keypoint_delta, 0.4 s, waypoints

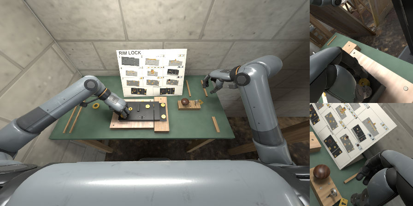R 288 415 364, 0 100 0, -45 0 89, 28, tips 17 25 124, 26 69 125, 6 70 124, -13 41 67. L -185 526 266, 4 100 -2, -94 4 35, 14, tips 20 -32 123, 25 -64 125, 6 -61 124, -13 -41 59. Base. Camera 1454, 0 84 55, 100 0 0

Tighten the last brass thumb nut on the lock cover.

R500499499503500497499500505t500500500i500500500m500500500r500500500 L500499499514500497487501502t502461479i498522491m500518491r500498498 B500500500
